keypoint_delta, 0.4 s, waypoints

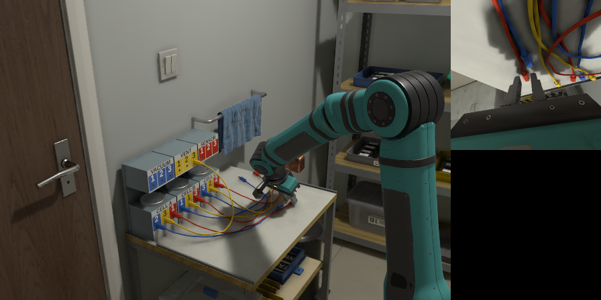R 200 745 1338, 40 84 37, -69 0 73, 20. Base. Camera 769, -1 39 92, 100 2 0

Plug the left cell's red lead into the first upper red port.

R501507501499501500500501500 B500500500
